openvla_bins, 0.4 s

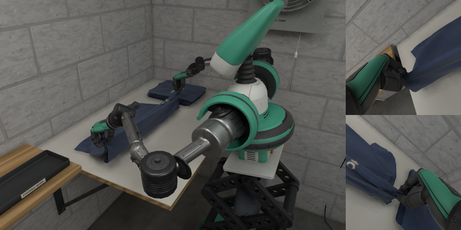R 30 -144 1629, -11 85 51, -88 -32 35, 2, tips 15 35 125, 21 50 126, 4 53 126, -12 47 121, -28 50 110. L -277 111 1118, -11 83 54, 88 34 -34, 0, tips 18 -42 123, 21 -56 127, 3 -51 125, -13 -47 122, -28 -49 109. Base. Camera 1563, 1 -88 -47

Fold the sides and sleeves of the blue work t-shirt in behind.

147 156 125 123 133 120 0 128 128 128 128 128 128 128 128 128 128 128 128 128 128 128 149 158 127 123 132 119 0 128 128 128 128 128 128 128 128 128 128 128 128 128 128 128 128 128 128
